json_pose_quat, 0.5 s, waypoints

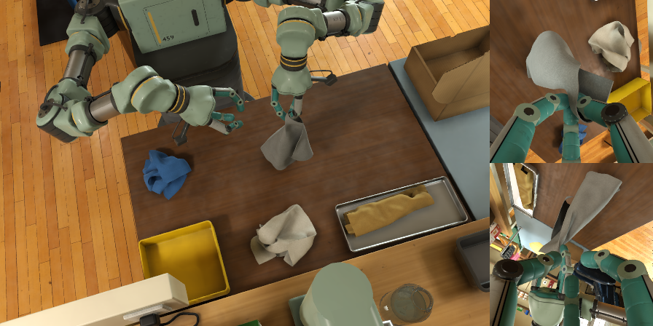R 494 71 1121, 5 70 -71, -100 2 -5, 26, tips 0 -21 147, 18 10 147, -18 11 146. L 498 206 1062, 29 -14 -95, 95 14 28, 1, tips 0 7 149, 7 -6 148, -7 -4 148. Base. Camera 1003 17 1953, -42 5 -91, 27 96 -7
{"right": {"position": [0.494, 0.071, 1.121], "rotation": [0.288, -0.654, 0.654, 0.248], "gripper": 0.026, "thumb": [0.000, -0.021, 0.147], "index": [0.018, 0.010, 0.147], "middle": [-0.018, 0.011, 0.146]}, "left": {"position": [0.498, 0.206, 1.062], "rotation": [0.157, 0.655, 0.738, 0.047], "gripper": 0.001, "thumb": [0.000, 0.007, 0.149], "index": [0.007, -0.006, 0.148], "middle": [-0.007, -0.004, 0.148]}, "base": [0.000, 0.000, 0.000]}

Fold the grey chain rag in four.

{"right": {"position": [0.494, 0.068, 1.119], "rotation": [0.288, -0.644, 0.663, 0.249], "thumb": [0.000, -0.020, 0.147], "index": [0.018, 0.011, 0.147]}, "left": {"position": [0.499, 0.207, 1.062], "rotation": [0.146, 0.657, 0.737, 0.063], "gripper": 0.000, "thumb": [0.000, 0.001, 0.145], "index": [0.001, 0.000, 0.145], "middle": [0.000, 0.000, 0.145]}}
